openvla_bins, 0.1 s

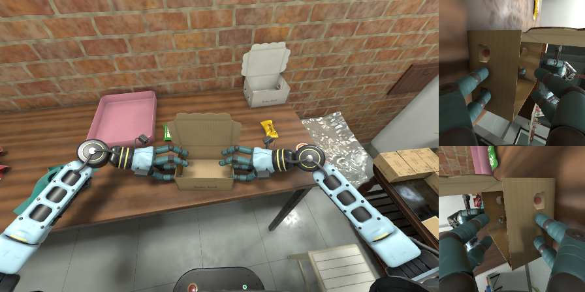R 33 58 559, -87 13 47, 44 62 65, 61, tips 19 -38 131, 19 40 131, -19 39 131, -19 -37 131. L -120 59 559, 88 17 43, 44 -60 -66, 61, tips 19 38 131, 19 -40 131, -19 -38 131, -19 38 131. Base. Head -2 52. Camera 547, 0 -62 -78

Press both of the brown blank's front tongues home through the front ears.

128 128 128 128 128 128 106 128 128 128 128 128 128 128 128 128 128 128 128 128 128 128 128 126 125 106 128 128 128 128 128 128 128 128 128 128 128 128 128 128 128 128 128
